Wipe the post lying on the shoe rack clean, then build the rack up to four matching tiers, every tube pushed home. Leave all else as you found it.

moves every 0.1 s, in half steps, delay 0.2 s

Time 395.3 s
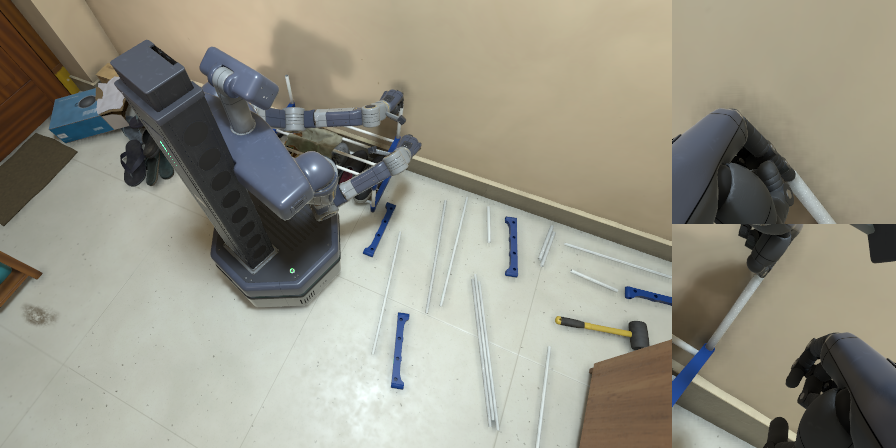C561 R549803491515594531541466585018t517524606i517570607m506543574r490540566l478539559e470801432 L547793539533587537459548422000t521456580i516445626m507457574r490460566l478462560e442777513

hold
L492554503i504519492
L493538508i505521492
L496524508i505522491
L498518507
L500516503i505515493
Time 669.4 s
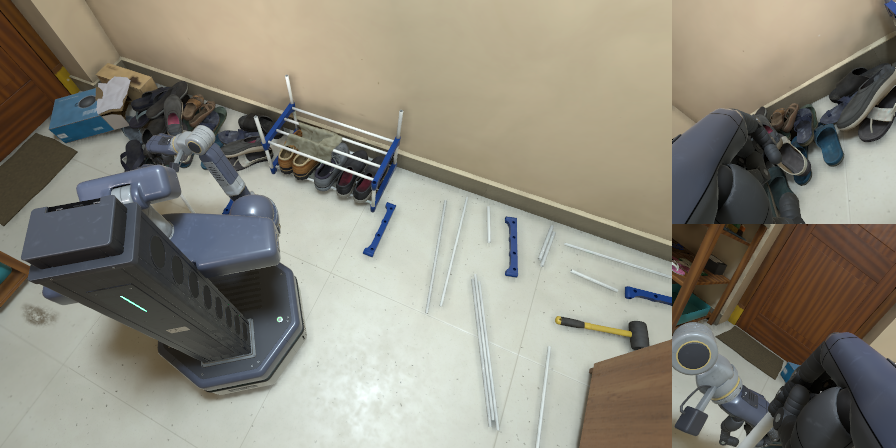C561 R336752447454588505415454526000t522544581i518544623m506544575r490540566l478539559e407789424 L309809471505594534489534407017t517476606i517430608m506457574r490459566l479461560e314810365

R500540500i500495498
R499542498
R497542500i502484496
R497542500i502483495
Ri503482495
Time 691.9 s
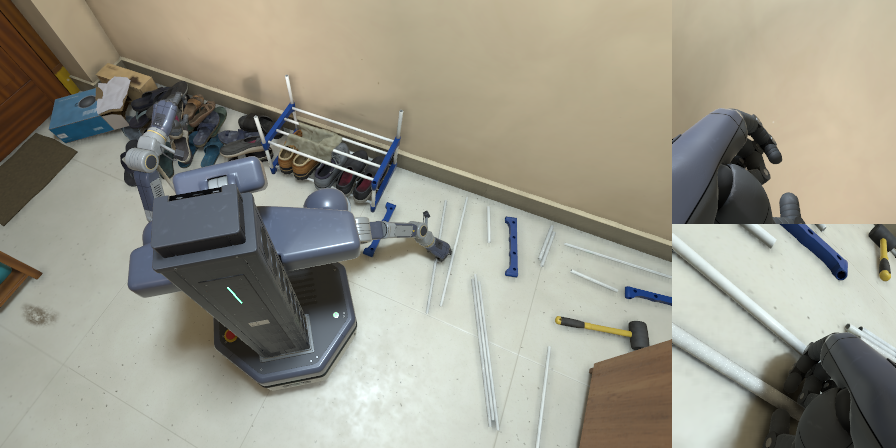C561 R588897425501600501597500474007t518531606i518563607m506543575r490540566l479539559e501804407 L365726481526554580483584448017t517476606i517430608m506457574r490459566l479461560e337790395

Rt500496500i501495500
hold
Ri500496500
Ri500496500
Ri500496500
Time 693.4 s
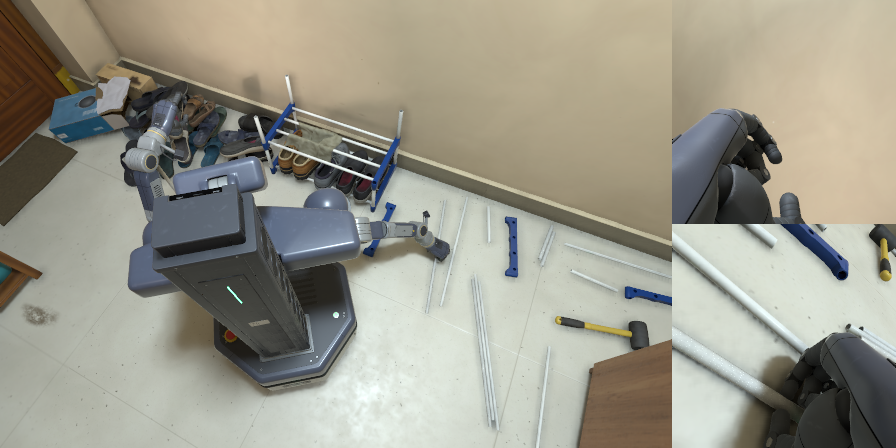C561 R588897425501600501597500475002t518532606i519554607m506543573r490540565l479539558e501804407 L365726481526554580483584448017t517476606i517430608m506457574r490459566l479461560e337790395

Rm500500497r500500497
Rm500500497l500500498
Rm500500497r500500497l500500498
R496500498
R496490498m500500497r500501497l500501498
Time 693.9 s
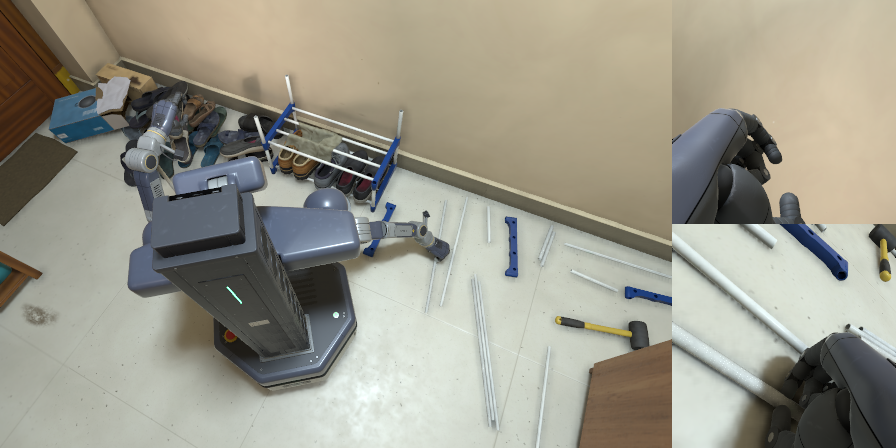C561 R588897425501600501597499475000t518534606i519555608m506543568r490540561l479539555e501804407 L365726481526554580483584448017t517476606i517430608m506457574r490459566l479461560e337790395

R494474499
R494452502i505479485m500500497
R486436508504498502500m500501498r500501499l500501499
R470430517509494506500
R455430527513490508500
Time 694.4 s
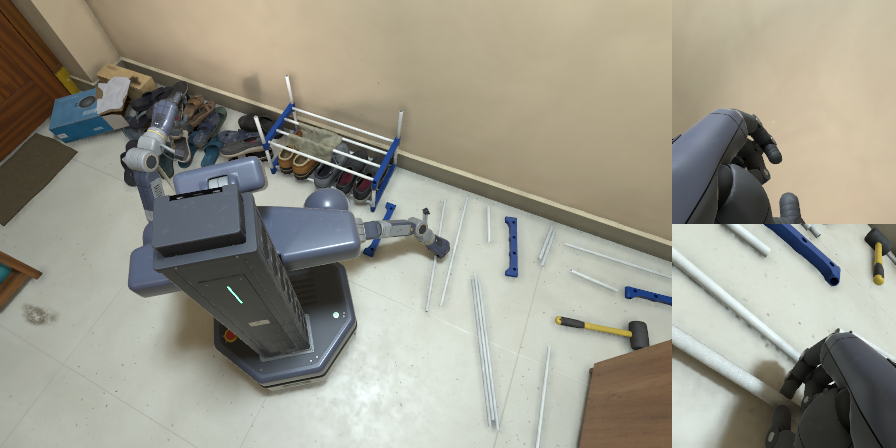C561 R586890425500600501597500475000t518534606i519554608m506544564r490541558l479540552e495805406 L365726481526554580483584448017t517476606i517430608m506457574r490459566l479461560e337790395

R444428535516486511500i505480485m500501499r499501499l500501499
R436426541518484511500
R434426542518484511500
R434428542520484513500
R434428542520484513500
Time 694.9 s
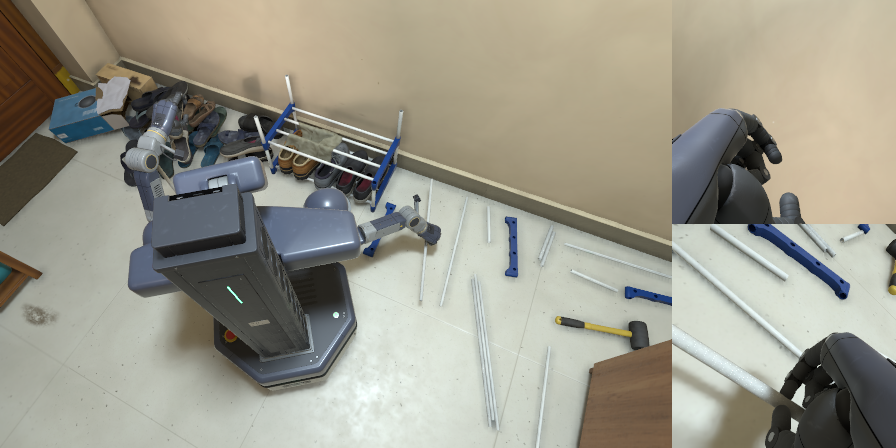C561 R572870435492599514599510486001t518534606i519554608m506545563r490542556l478542551e481810396 L365726481526554580483584448017t517476606i517430608m506457574r490459566l479461560e337790395

R434428542518484511500
R433428541520486513500
R435428540520486513500
R436428541518486511500
R436428541518484511500
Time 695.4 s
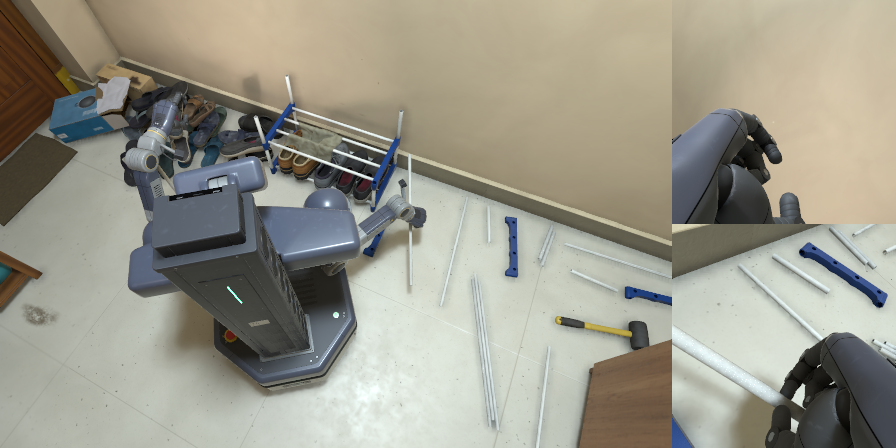C561 R553850447479593529598521503001t518534606i519554608m506545563r490542556l478542551e477811384 L365726481526554580483584448017t517476606i517430608m506457574r490459566l479461560e337790395

R434428542518484514500
R436428541518486514500
R436428541520486513500
R436428541518484511500
R437428543518484511500
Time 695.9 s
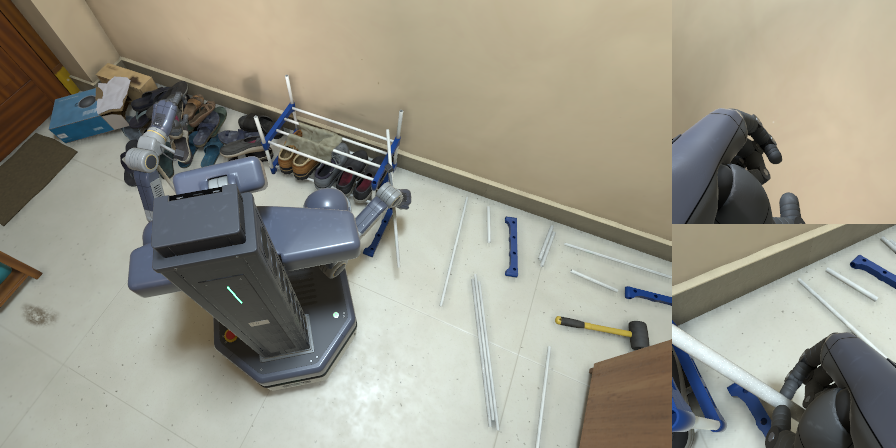C561 R535830459465585540593529521001t518534606i519554608m506545563r490542556l478542551e477811382 L365726481526554580483584448017t517476606i517430608m506457574r490459566l479461560e337790395

R435428544518486511500
R436430541518486511500t501516490i505480484r500501499
R435430540518484511500
R429434536520484513500
R423440528521484511500
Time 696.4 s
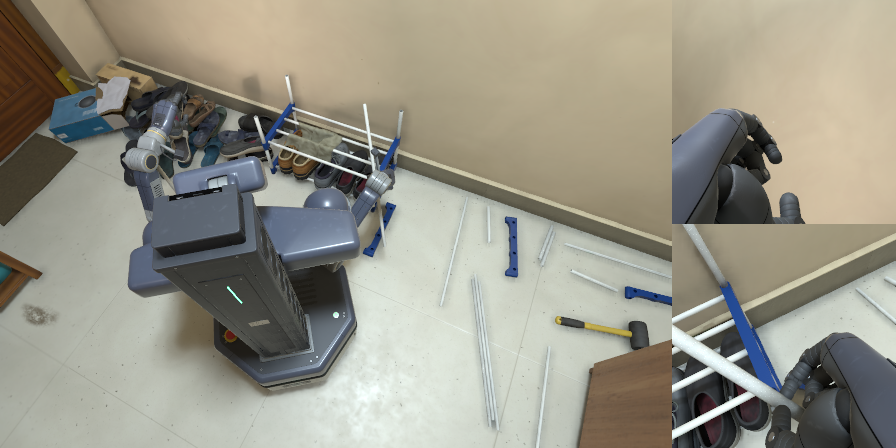C561 R516810471451573548586532539001t518534606i519554608m506545563r490543556l478542551e477811387 L365726481526554580483584448017t517476606i517430608m506457574r490459566l479461560e337790395

R416446521522482513500
R412450516522482513500
R410454513522482513500
R408454512524482515500
R408454512524482515500
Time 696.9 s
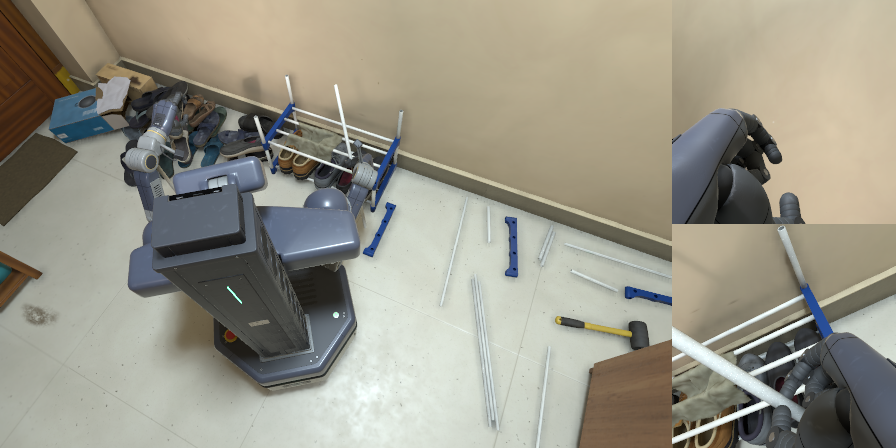C561 R493794478436556552575531559001t518534606i519554608m506545563r490543556l478542551e477811387 L365726481526554580483584448017t517476606i517430608m506457574r490459566l479461560e337790395

R407456513522480513500
R408454514524480512500
R408454514525482513500
R407454513524482515500
R407456513522482513500
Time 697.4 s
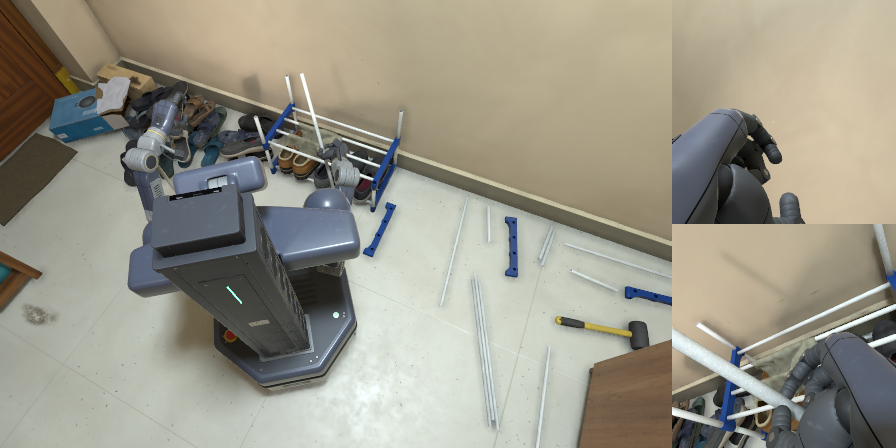C561 R466780482421536549559524577001t518534606i519554608m506545563r490543556l478542551e478811382 L365726481526554580483584448017t517476606i517430608m506457574r490459566l479461560e337790395

R408454514522482513500
R408454514524482515500
R408454514524482515500
R410454513522482513500
R414458512521484511500
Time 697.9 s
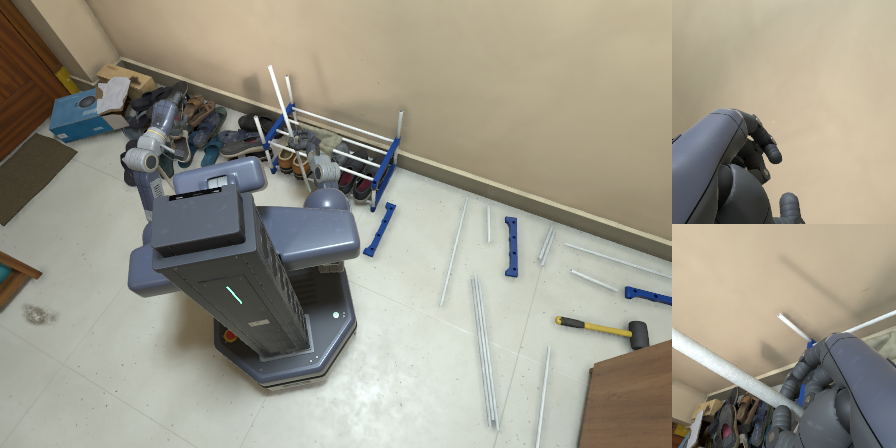C561 R440767485409515540541513590001t518534606i519554608m506545563r490543556l478542551e477811383 L365726481526554580483584448017t517476606i517430608m506457574r490459566l479461560e337790395

R428464512518486511500e478496524
R450474507513490508500e479498519
R472484503508496504500
hold
R500498500
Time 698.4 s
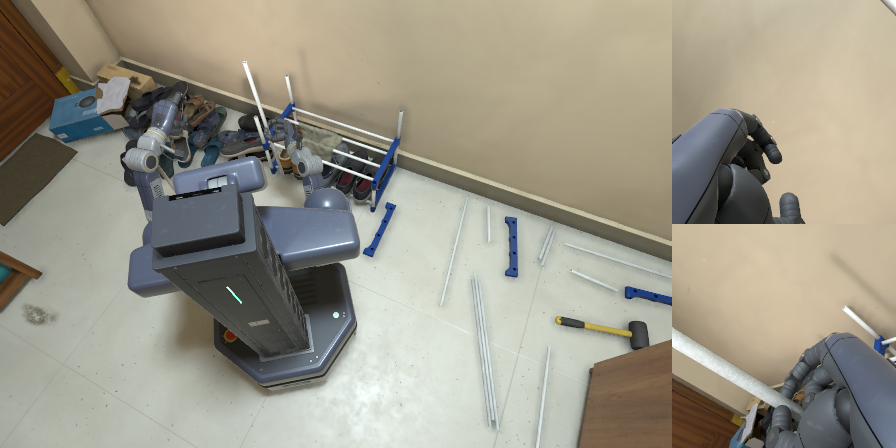C561 R420758488404501529529501596001t517534606i519554608m506545563r490543556l478542551e472811390 L365727481526554580483584448017t517476606i517430608m506457574r490459566l479461560e337790395

hold
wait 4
R500500497
hold
R502498499
hold
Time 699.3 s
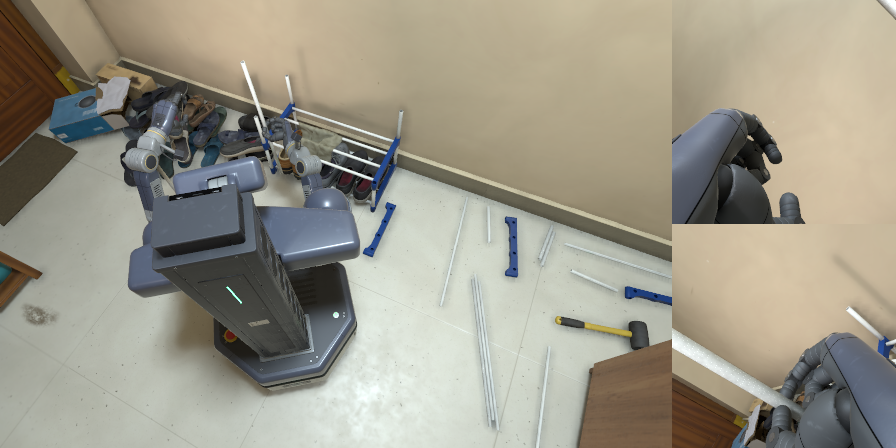C561 R420757488404500529529500596001t517534606i519554608m506545563r490543556l478542551e472811391 L365726481526554580483584448017t517476606i517430608m506457574r490459566l479461560e337790395

Rt502516491i505479483 Li500499500
Lt513494503i499491505m500500506r500501501
Lt536476501i500469509m498490531r499500517l500501504
Lt548457490i504445501m497447551r496473548l496492529
Lt538443475i508442489m498403530r491421546l488458544
Lt508441466i509458481m500401497r493402517l478425526
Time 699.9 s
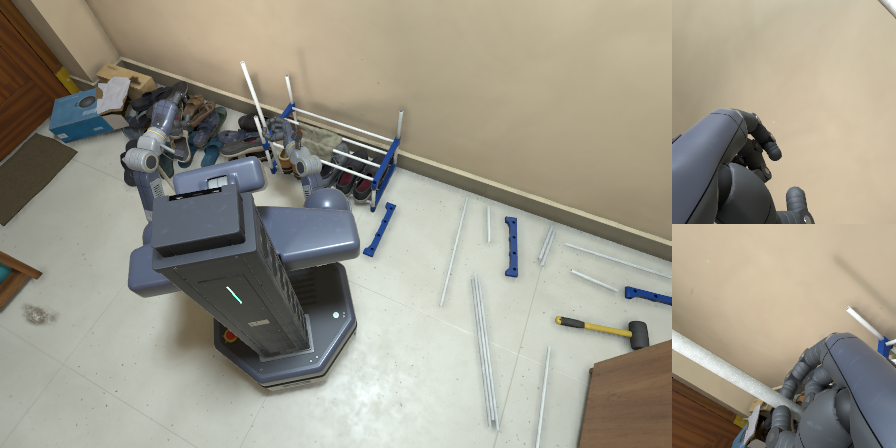C561 R420757488404500529529500596001t517534606i519554608m506545563r490543556l478542551e472811391 L365726481526554580483584448017t531470609i516420613m506457583r490461570l479461561e337790395

Lt491457472i507484489r496424488l483428501
Lt488479486i503494495m501486490l493462490
Lt493498501i498509509m500506505r500491492l499488492
Lt496516512i491538525m499544520r501519512l500505503
Lt489530515i490570527m500587501r504566515l507538511
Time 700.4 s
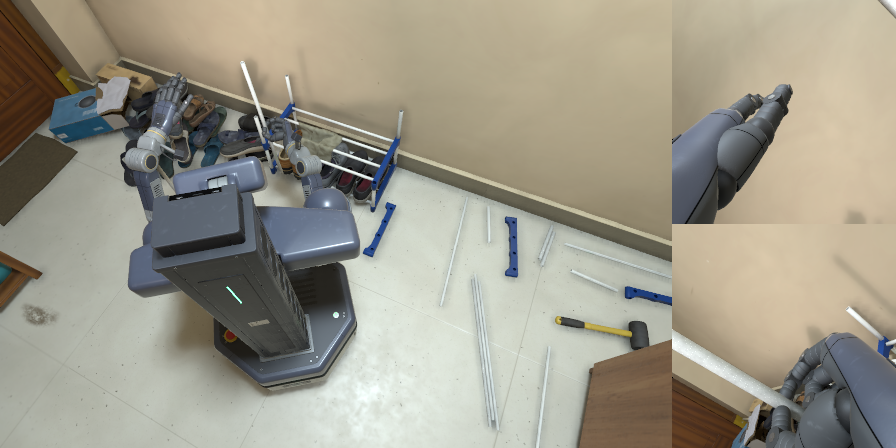C561 R420757488404500529529500596001t517534606i519554608m506545563r490543556l478542551e472811391 L365726481526554580483584448027t560398573i526360600m504350606r483362604l459386593e337790395

Lt477541508i495579515m502593465r507595483l516571492
Lt469543496i499554502m503561454r506576451l517566467
Lt476531495i501526497m502520467l518535457
Lt485517494i500509498l508507475
Lt494505497i501504499m500501494r500500493l501501491
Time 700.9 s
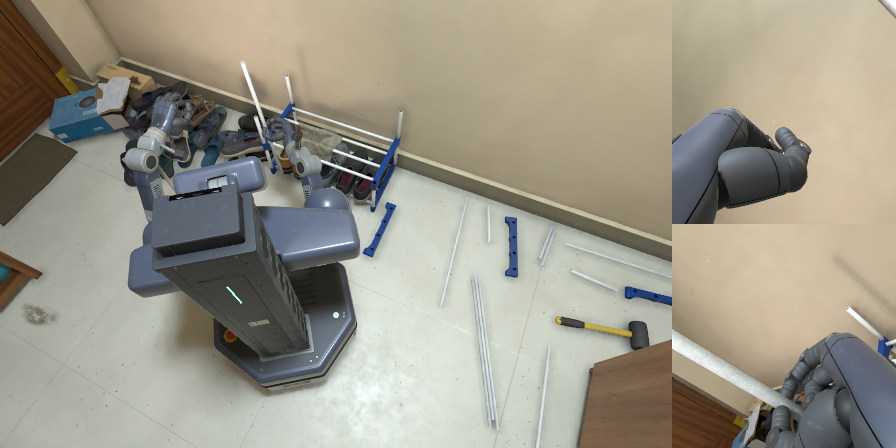C561 R420757488404500529529500596001t517534606i519554608m506545563r490543556l478542551e472811391 L365727481526554580483584448000t537437587i516441627m506454589r489454593l470455588e337790395

Lt498502499i501503499m500500495l501500496 B500500501
Lt498502499i500503499l500500497 B498502510
Lt499501499m500500498 B494505526
Lt499500499m500500499 B489508542
Lt499500499 B486510555
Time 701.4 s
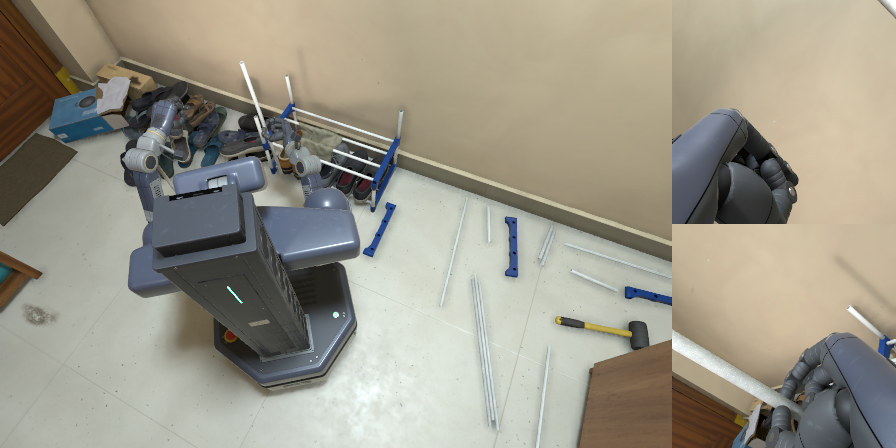C561 R418757488404500528528500596001t517534606i519554608m506545563r490543556l478542551e471811391 L364727480525555580484584448000t523456582i517452625m506457575r490459566l478461560e336790394

Li500499500 B484512562
B484512563
B485510557
Li500498501 B488508547
Li500498501 B492506532
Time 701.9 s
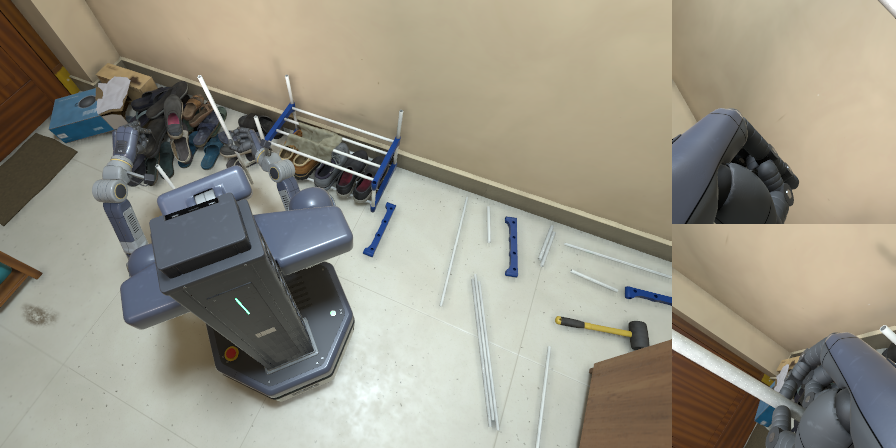C561 R387757473400500507507500600001t517534606i519554608m506545563r490543556l478542551e459811389 L335726455508554584495584446000t521456580i518454624m506457574r490459566l478462560e325790365

B497503515
hold
hold
hold
hold
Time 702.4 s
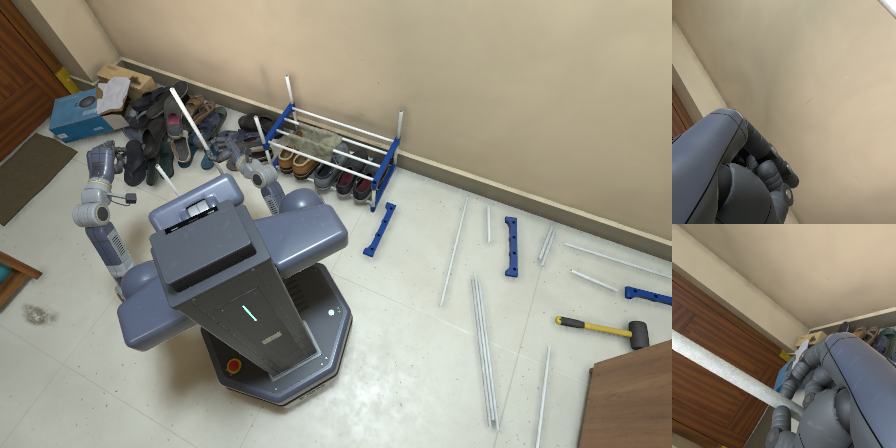C561 R372757464400500497497500600001t517534606i519554608m506545563r490543556l478542551e453811388 L323727440500554584500584446000t521456580i518453624m506457574r490459566l478462560e323790350

hold
R490508510498502501500 L497512502496502495500
R477520525494504502500 L491530504494504489500
R460536543491508504500 L482556509490506483500
R449548556488510507500 L476574511485510476500
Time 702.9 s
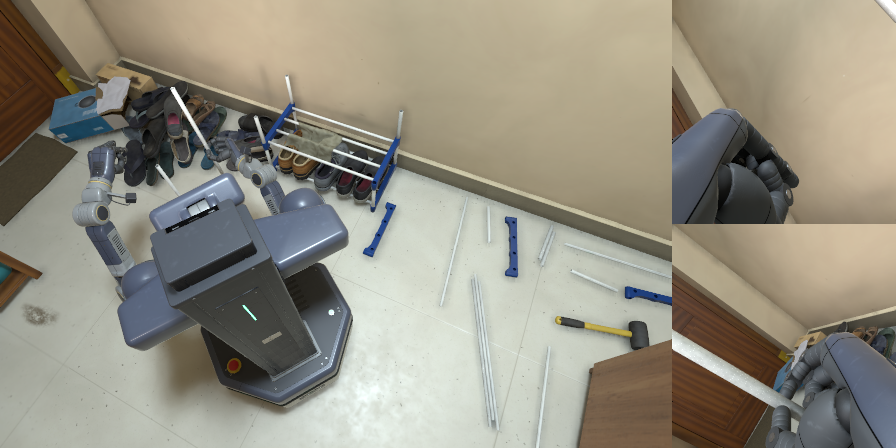C561 R371759466400500498498501600001t517534606i519554608m506545563r490543556l478542551e452810388 L322729441502556583502583444000t521456580i518452624m506457574r490459566l478462560e323790350

R442554562488510507500 L472586513484512472500
R441556565486512505500 L471590515483510470500
R441558565485512506500 L471594515481510469500
R447560560483514508500t501515492i505479482 L469594516481512469500
R465572544482516509500 L469592516483512470500
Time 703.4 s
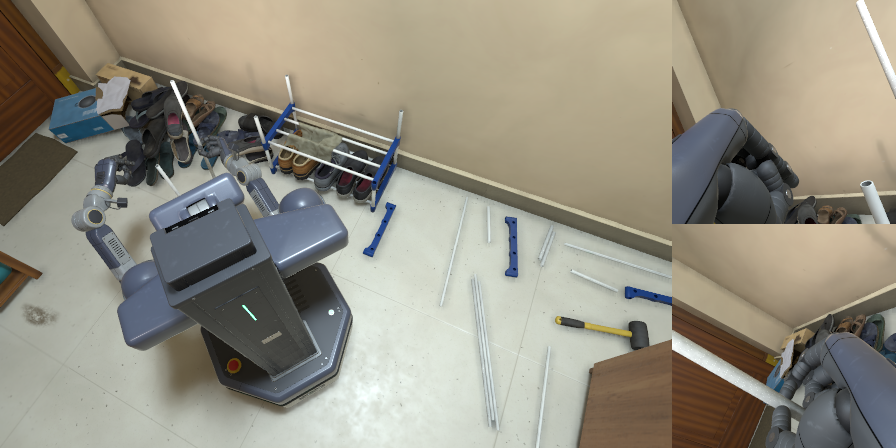C561 R356773482400495507507513599001t517534606i519554608m506545563r490543556l478542551e444808393 L316751444524564573515572432000t521456580i518452624m506457574r490459566l478462560e329796346

R484586525479518509500 L471592515481512472500
R503596510477520510500 L475594514482510476500
R510598500477520510500 L480594513484510482500e497498500
R512592496483514508500 L492598506487508492500e504504495
R508576497489508506500 L503598500489506506500
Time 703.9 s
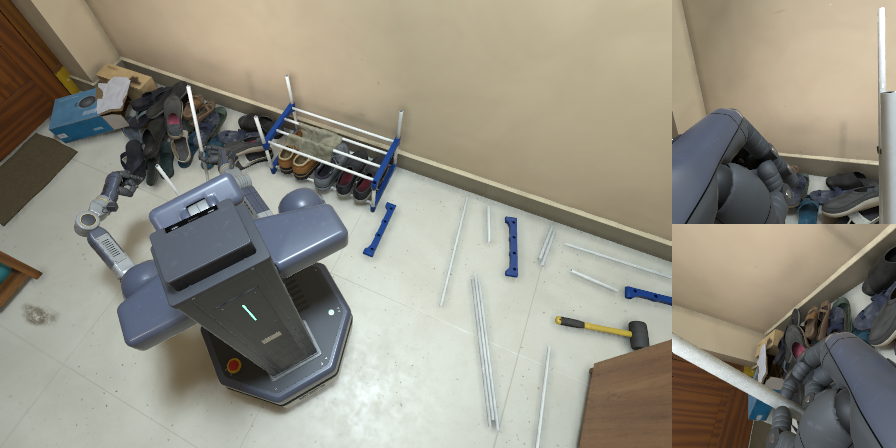C561 R350795491404489524520533592001t517534607i519554608m506545563r490543556l478542551e436806391 L309778448549565558524554419000t521456580i518452624m506457574r490459566l478462560e331798346

R506554501 L513602498491506514500
R503532500497502500500 L518602497493504520500
R503516500 L519602496494504522500
L521600494494506522500
L519602496493506523500
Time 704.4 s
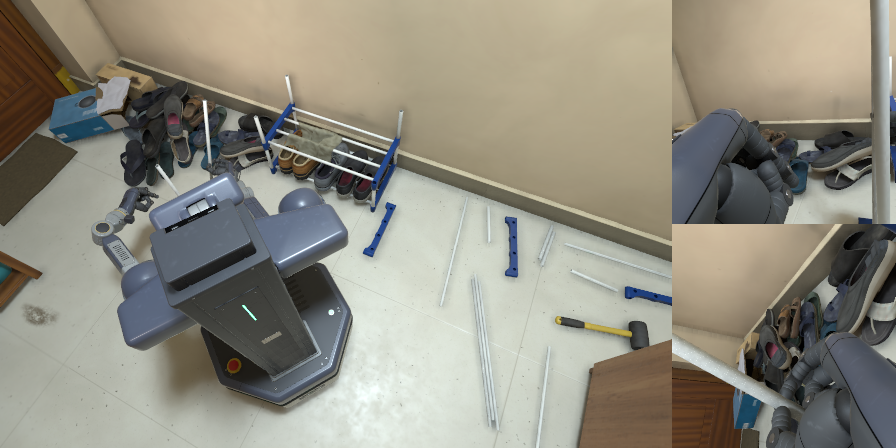C561 R352811491406488531524540588001t517534607i519554608m506545563r490543556l478542551e437806388 L311807447546574549515548413000t521456580i518452624m506457574r490459566l478462560e336801343

R500498500 L519602496493504523500
L521602494494504522500
L522602496494506522500e518508491
L519602496494506522500e514506495
L518602494494504522500e516506498
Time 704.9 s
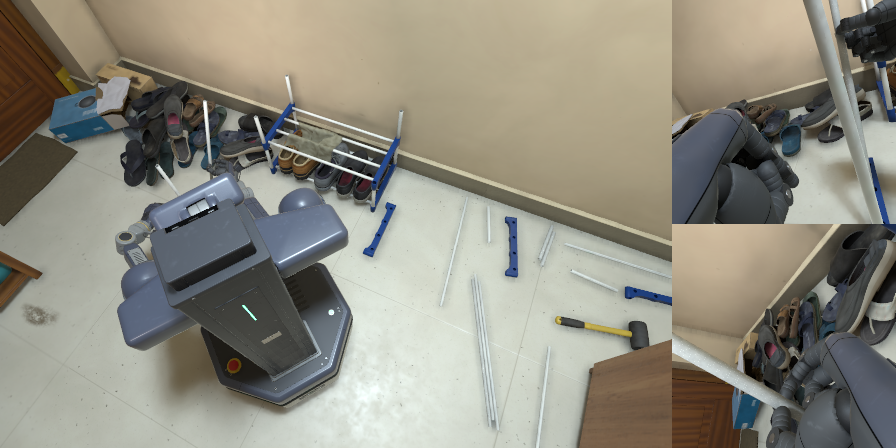C561 R352812491406489531524540588001t517534607i519554608m506545563r490543556l478542551e437806388 L316836446531585542500544410000t521456580i518452624m506457574r490459566l478462560e343805341

L521602494494504522500
L522602496494504522500
L519598496494504522500
L516588495494504519500
L512566496496504515500
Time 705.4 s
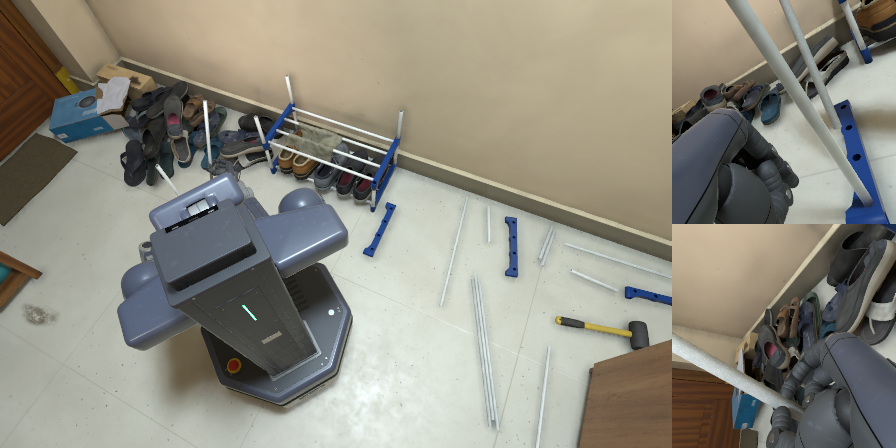C561 R352812491406489531524540588001t517534607i519554608m506545563r490543556l478542551e437806388 L321865444515592535488537408000t521456580i518452624m506457574r490459566l478462560e347807342

L507542500498502511500
L503520500
hold
L502498499
hold
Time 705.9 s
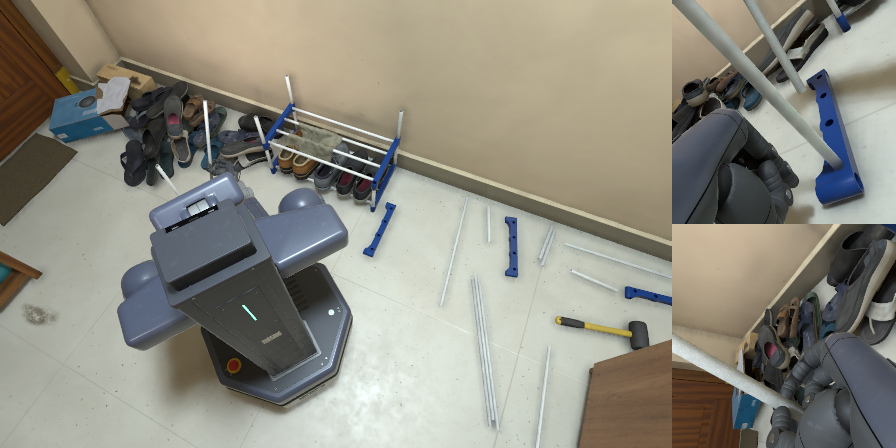C561 R352812491406489531524540588001t517534607i519554608m506545563r490543556l478542551e437806388 L322879444506594533482533408000t521456580i518452624m506457574r490459566l478462560e348806345

hold
R500506497
R501516494
R500526493 L500498500
R500534493
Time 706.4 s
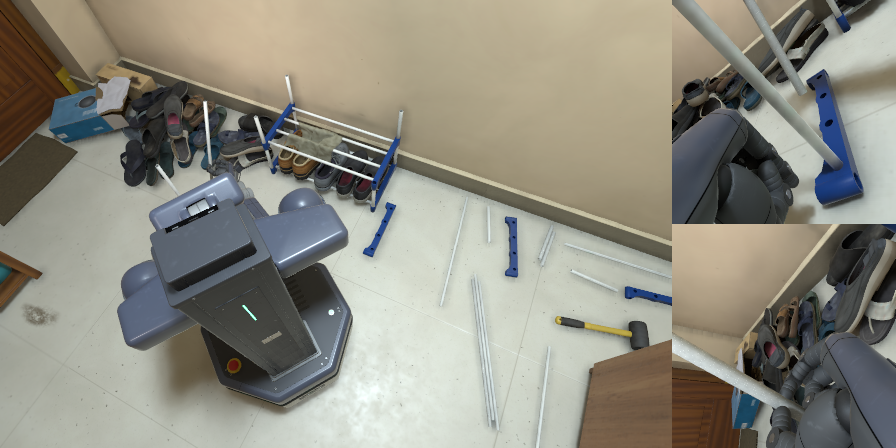C561 R351813491406489531524540588001t517534607i519554608m506545563r490543556l478542551e437806388 L323879444506594533482534408000t521456580i518452624m506457574r490459566l478462560e348806345

R500538490
R500536490
R501530492
R501522494
R500510497t502516491
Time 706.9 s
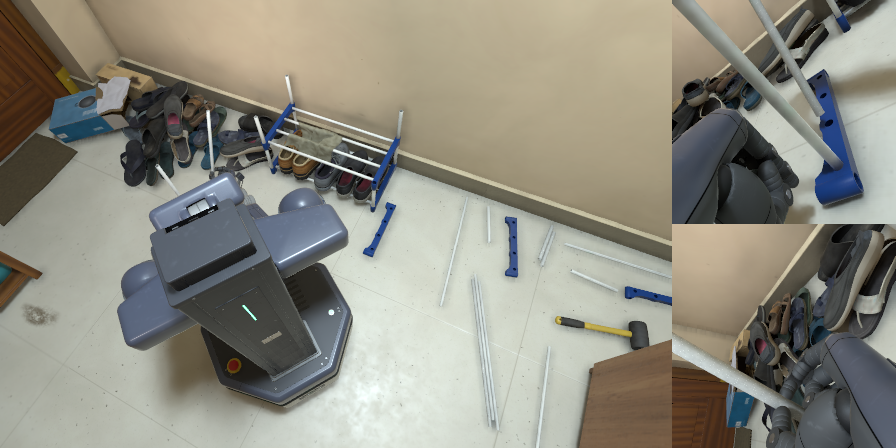C561 R351822488406489531524540588001t517534607i519554608m506545563r490543556l478542551e439807389 L323879444506594533482534408000t521456580i518452624m506457574r490459566l478462560e348806345

hold
hold
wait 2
R499496498
hold
hold
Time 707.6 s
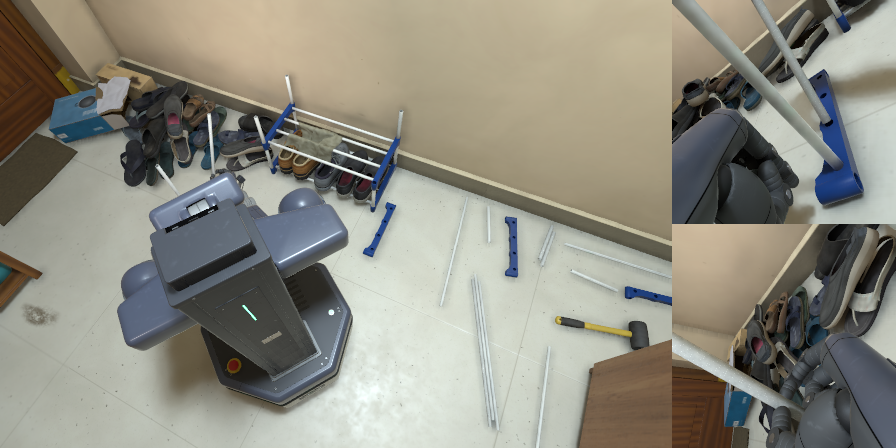C561 R351825488406489531524540588001t517534607i519554608m506545563r490543556l478542551e440807389 L323879444506594533482534408000t521456580i518452624m506457574r490459566l478462560e348806345

hold
R502502503
R502508503
R501508502
R501508502
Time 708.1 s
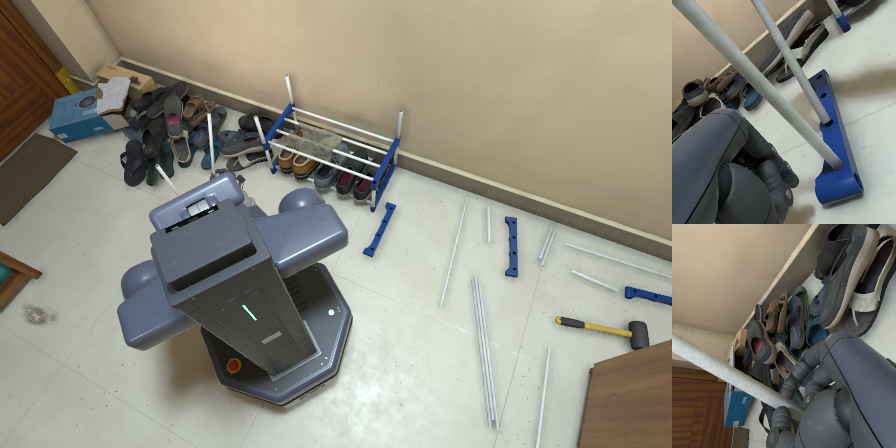C561 R351825488406489531524540588001t517534607i519554608m506545563r490543556l478542551e440807389 L323879444506594533482534408000t521456580i518452624m506457574r490459566l478462560e348806345

hold
hold
R501498502
R504500505
R505500506
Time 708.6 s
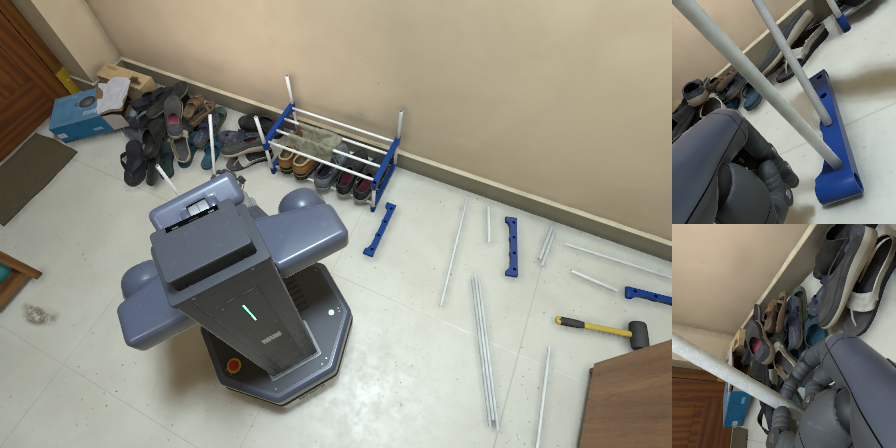C561 R351826488406489531524540588001t517534607i519554608m506545563r490543556l478542551e440807391 L323879444506594533482534408000t521456580i518452624m506457574r490459566l478462560e348806345

R500500500503500500500
R486490475512500493500
R470480450522500486500
R462478436528500484500
R459482433530500483500
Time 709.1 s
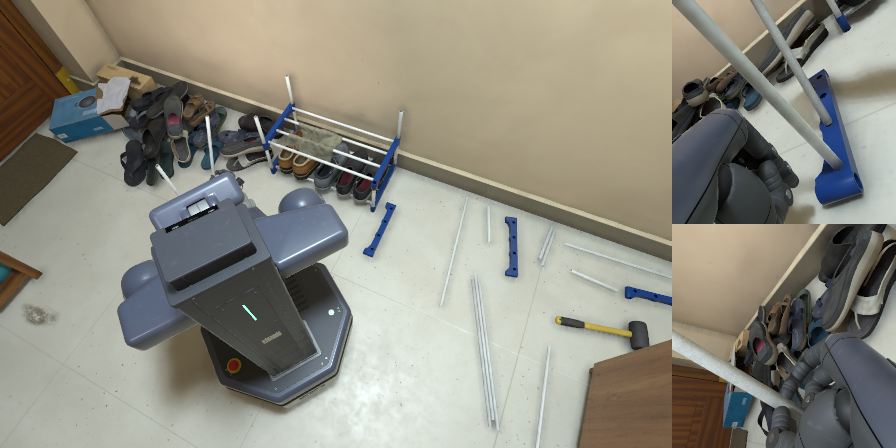C561 R350825486405490530525533591001t517534607i519554608m506545563r490543556l478542551e440807390 L323879444506594533482533408000t521456580i518452624m506457574r490459566l478462560e348806345

R459488433528500484500
R462490436526500485500
R475496457517500490500
R488498481
R496500495502500499500
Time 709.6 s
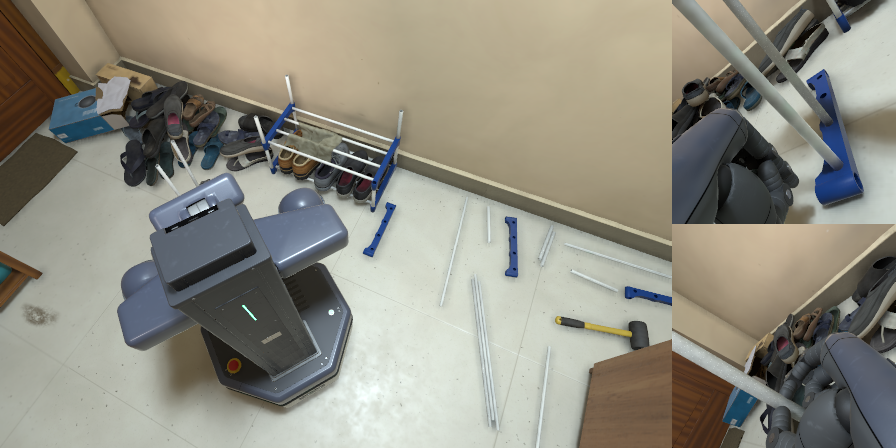C561 R339822468404497528528505596001t517534607i519554608m506545563r490543556l478542551e434806378 L323879444506594533482534408000t521456580i518452624m506457574r490459566l478462560e348806345

hold
hold
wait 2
L504482495
Rt503516492 L507464490
R502498499 L511440482
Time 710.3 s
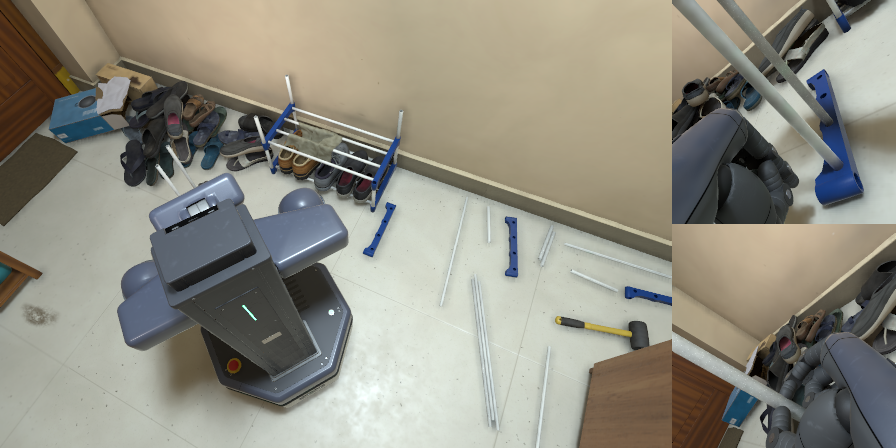C561 R338822467404498529528504596001t517534607i519554608m506545563r490543556l478542551e434805377 L323879444506594533482534408000t521456580i518452624m506457574r490459566l478462560e348806345

L513418475502498499500
L517404472
L518402471500498497500
L520400470
L519398468502498499500
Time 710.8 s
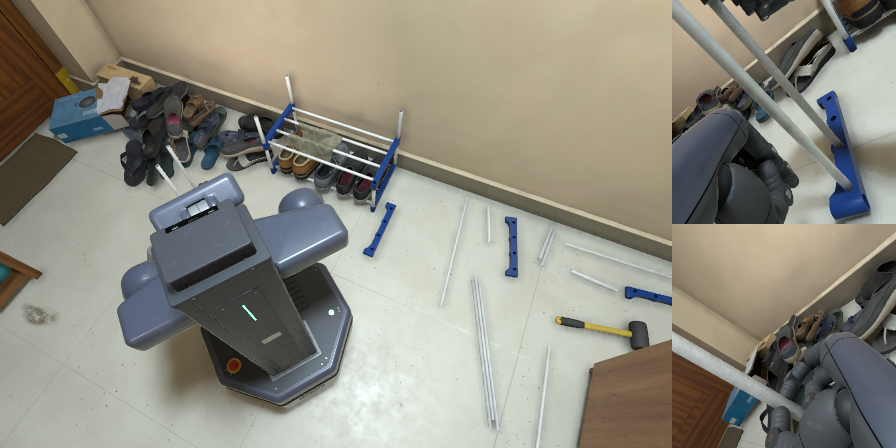C561 R338822467404498528528504596001t518534607i519554608m506545563r490543556l478542551e434805377 L326861438506594534483535408000t521456580i518452624m506457574r490459566l478462560e357810335

L519398468
L520398470500500497500
L518398471502500496500
L520398470
L520398470500500497500
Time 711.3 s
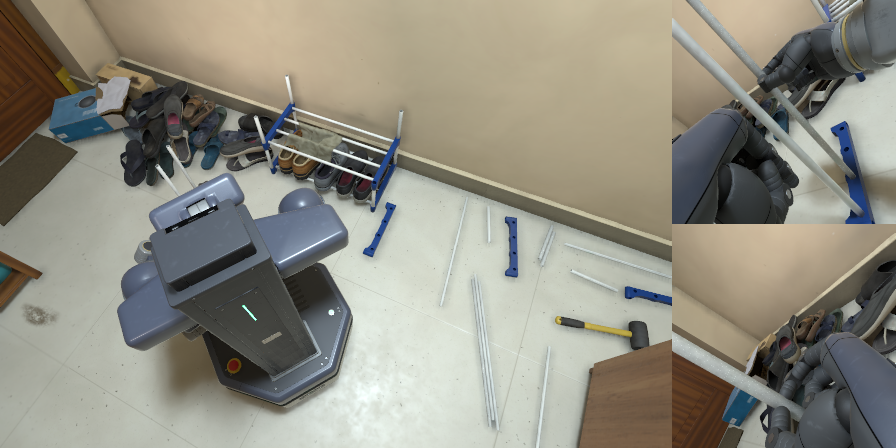C561 R338822467404498528528504596001t518534607i519554608m506545563r490543556l478542551e434805377 L331833430507593535485536408000t521456580i518452624m506457574r490459566l478462560e367812330

L520398470500498497500
L520398470
L520398470502500499500e459496509
L518400471503500498500e446492511
L517400477
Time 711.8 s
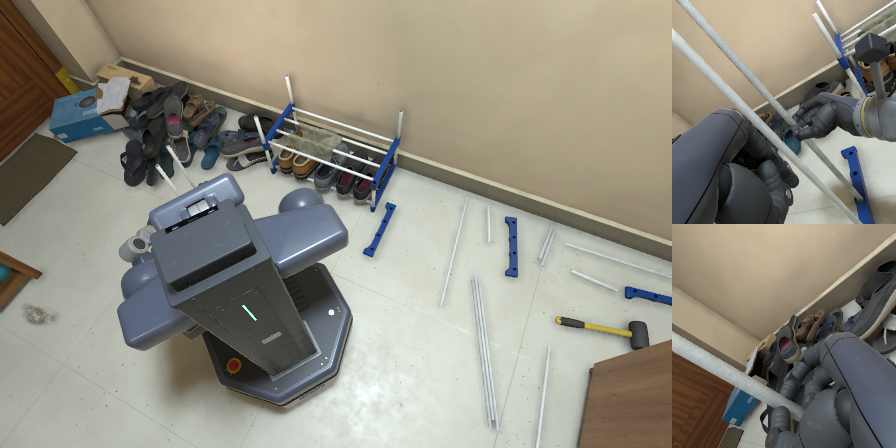C561 R338822467404498528528504596001t518534607i519554608m506545563r490543556l478542551e434805377 L336805421508593537488537408000t521456580i518452624m506457574r490459566l478462560e365811330

L514400492500498497500
L509402508502498496500
L505404526503498498500
L501404542503496498500
R500498500 L499404548504496495500
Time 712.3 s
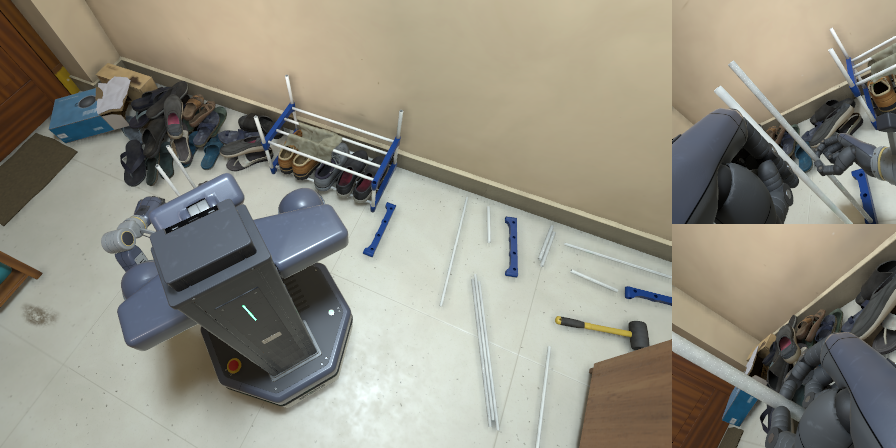C561 R338822467404498528528504596001t518534607i519554608m506545563r490543556l478542551e434805377 L340778418509592539490539409000t521456580i518452624m506457574r490459566l478462560e345806337

L497404550504496495500
L497406550505496496500
L499414551506496498500
L500436553
L502458556503498498500
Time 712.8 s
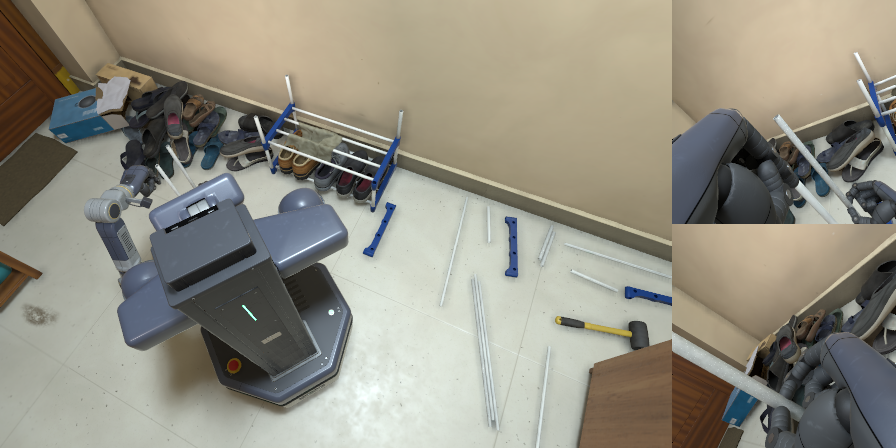C561 R338822467404498528528504596001t518534607i519554608m506545563r490543556l478542551e434805377 L339752431511590541495542409000t521456580i518452624m506457574r490459566l478462560e323787357

L503484560
L504504562
L503514563
L504514562
L506514561e508494517
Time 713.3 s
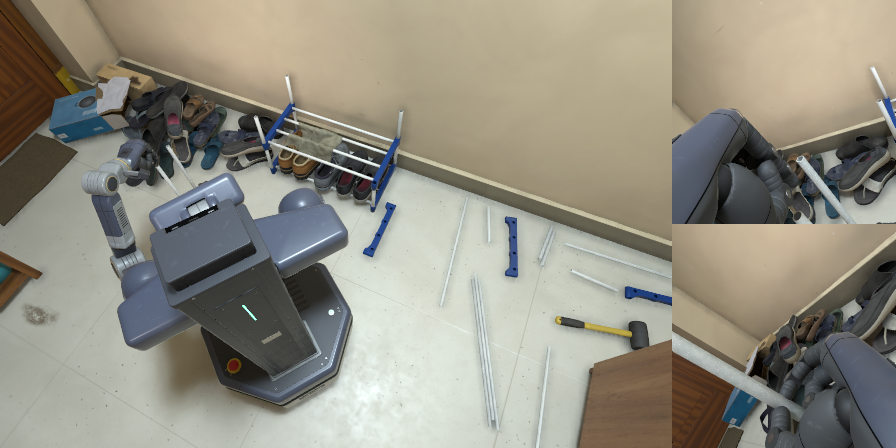C561 R338822467404498528528504596001t518534607i519554608m506545563r490543556l478542551e434805377 L339743447512590543497543410000t521456580i518452624m506457574r490459566l478462560e321777368

L505514556
L503510540
L502504526
L501502512
hold
